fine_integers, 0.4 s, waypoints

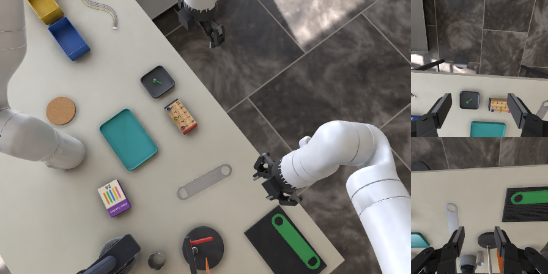R 411 -113 140, -31 5 -95, -12 -99 -2, 50. L 546 286 194, 0 0 -100, 0 -100 0, 85. Camera 269 -46 929, 14 15 -98, 75 -66 0
41087,-11345,14032,-30652,1757,4841,4967,54616,28562,19415,-31410,-16,-1,8539

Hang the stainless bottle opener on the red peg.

34115,-1459,6074,-29175,3308,9213,4839,54617,28553,19406,-31416,-16,-4,8540
